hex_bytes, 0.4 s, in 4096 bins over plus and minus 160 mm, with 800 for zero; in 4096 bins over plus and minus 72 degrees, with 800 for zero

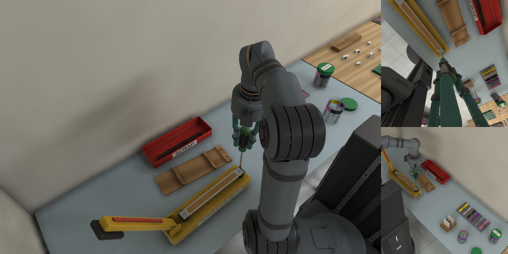R 141 679 536, 0 100 0, -70 0 72, 31. Base. Camera 924, -3 75 66, 100 4 0

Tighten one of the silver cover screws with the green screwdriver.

8157F688B800800800D8A800800800
